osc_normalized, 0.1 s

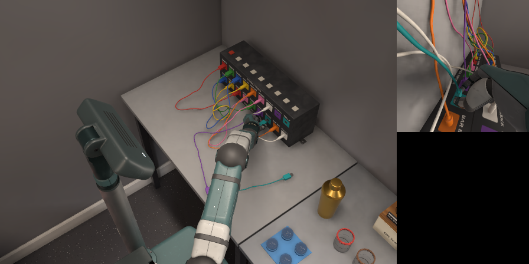R 678 491 56, 81 -4 -59, 5 100 1, 7, tips 16 32 124, 16 62 125, 7 45 63. Base. Camera -132 -382 1497, 30 54 -78, 83 -55 -6

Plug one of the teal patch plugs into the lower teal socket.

[0.007, 0.001, -0.001, 0.000, 0.000, 0.000, 1.00, 0.000, 0.000, 0.000, 0.000, 0.000, 0.000, 0.000, 0.000, 0.000, 0.000, 0.000, 0.000]
